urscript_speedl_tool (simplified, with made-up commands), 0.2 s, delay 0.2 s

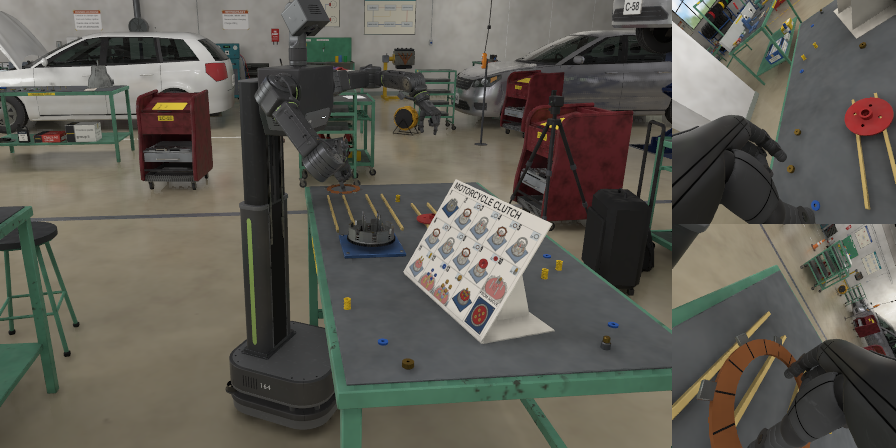R 27 564 2172, 28 96 2, -8 0 100, 47, tips 14 0 106, 13 82 106, 5 37 62, -8 34 56, -18 33 50. L 354 365 2267, 0 100 0, -65 0 76, 34, tips 13 -8 105, 13 -71 105, 5 -37 62, -8 -34 56, -18 -33 50. Base. Camera 1504, 0 31 95, 100 0 0

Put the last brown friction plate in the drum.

right: speedl(in_tool([-0.033, -0.230, -0.036, -0.03, 0.01, -0.15]), a=5)
right: rq_move(2)
right: set_thumb([0.000, 0.000, 0.000])
right: set_index([0.000, 0.000, 0.000])
right: set_middle([0.000, 0.000, 0.000])
right: set_ring([0.000, 0.000, 0.000])
right: set_little([0.000, 0.000, 0.000])
left: speedl(in_tool([0.000, 0.000, 0.000, 0.00, 0.00, 0.00]), a=5)
left: rq_move(149)
left: set_thumb([0.000, 0.000, 0.000])
left: set_index([0.000, 0.000, 0.000])
left: set_middle([0.000, 0.000, 0.000])
left: set_ring([0.000, 0.000, 0.000])
left: set_little([0.000, 0.000, 0.000])
set_base([0.000, 0.000, 0.00])
